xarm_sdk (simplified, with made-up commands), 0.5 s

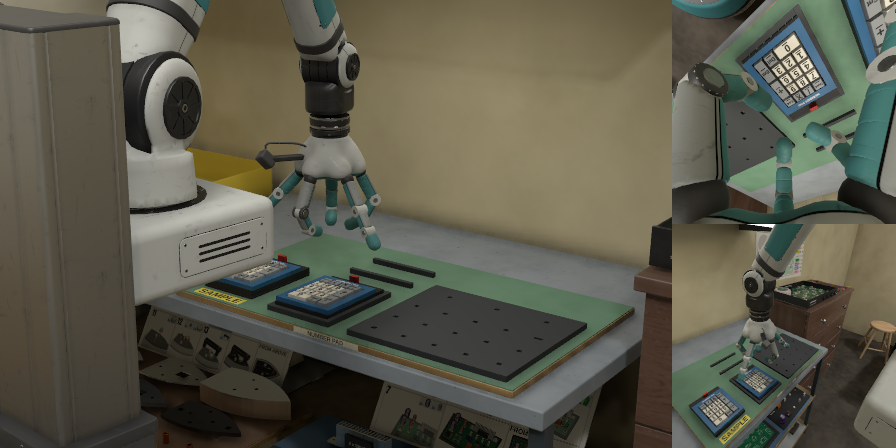R 501 134 136, 0 0 -100, 100 10 0, 46, tips 0 -31 132, 113 -37 129, 18 25 133, -18 25 133, -109 -35 133. Base. Camera -658 -990 640, 69 66 -29, 69 -72 0
arm.set_servo_cartesian([500.6, 134.2, 136.5, 179.9, 0.0, 95.7])
arm.set_gripper_position(245)
arm.move_thumb(0.0, -30.9, 132.4)
arm.move_index(112.7, -36.8, 129.3)
arm.move_middle(18.2, 25.1, 132.7)
arm.move_ring(-17.9, 24.8, 132.6)
arm.move_little(-108.7, -35.2, 133.0)
base.move(0.0, 0.0, 0.0)

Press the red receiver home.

finish()
